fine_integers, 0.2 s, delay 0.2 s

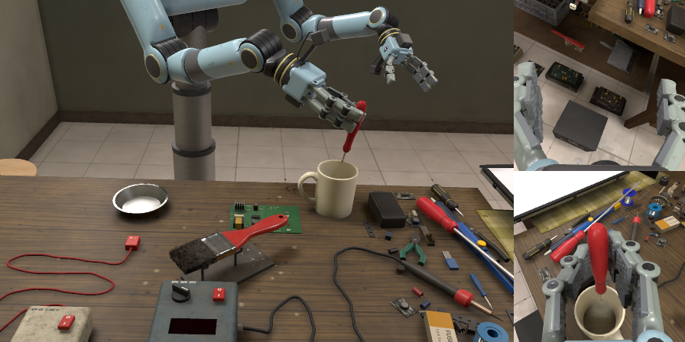R 701 -164 210, 91 18 -37, 21 -98 4, 16. L 590 255 142, 75 -44 -50, -40 -90 19, 104. Camera 1140 -873 567, -60 62 -50, 71 71 3
70073,-16381,20996,-25102,-3049,-17169,1622,58986,25526,14184,24115,-3758,13178,10400

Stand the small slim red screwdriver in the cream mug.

69909,-16056,17753,-25106,-2990,-17064,0,58984,25546,14183,24109,-3760,13183,10400
